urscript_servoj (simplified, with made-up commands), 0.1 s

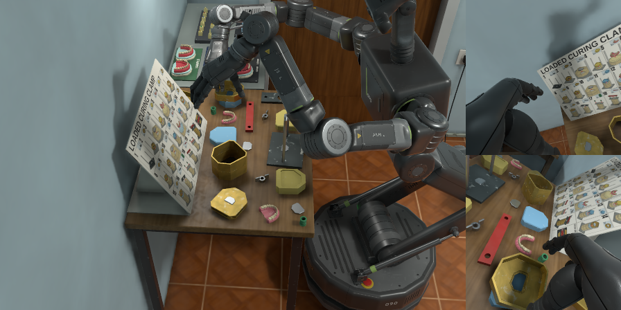R joints 85 63 -65 79 115 -80 -50, 527 -336 94, -8 7 -99, 40 92 3, 96, tips 15 -12 123, 24 106 124, 7 106 126, -9 40 65, -21 39 59. L joints 114 17 -48 69 55 -112 37, 595 128 385, 0 0 -100, -100 0 0, 96, tips 15 12 123, 21 -106 124, 4 -106 125, -13 -107 122, -28 -104 102. Torso joints 184. Base. Camera 698 1188 1219, -9 -71 -70, -99 15 -3
right: servoj([1.4788, 1.0914, -1.1301, 1.3817, 2.0020, -1.3988, -0.8696])
right: rq_move(0)
right: set_thumb([0.015, -0.012, 0.123])
right: set_index([0.024, 0.106, 0.124])
right: set_middle([0.007, 0.106, 0.126])
right: set_ring([-0.009, 0.040, 0.065])
right: set_little([-0.021, 0.039, 0.059])
left: servoj([1.9883, 0.2948, -0.8394, 1.2043, 0.9637, -1.9500, 0.6492])
left: rq_move(0)
left: set_thumb([0.015, 0.012, 0.123])
left: set_index([0.021, -0.106, 0.124])
left: set_middle([0.004, -0.106, 0.125])
left: set_ring([-0.013, -0.107, 0.122])
left: set_little([-0.028, -0.104, 0.102])
set_torso([0.184])
set_base([0.000, 0.000, 0.0000])

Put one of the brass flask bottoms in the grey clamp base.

right: servoj([1.4546, 1.0804, -1.1341, 1.3574, 1.9999, -1.3914, -0.8768])
right: rq_move(1)
right: set_index([0.024, 0.105, 0.124])
right: set_middle([0.006, 0.106, 0.125])
right: set_ring([-0.010, 0.040, 0.065])
left: servoj([1.9891, 0.2945, -0.8390, 1.2061, 0.9642, -1.9520, 0.6507])
set_base([0.000, 0.000, -0.0001])
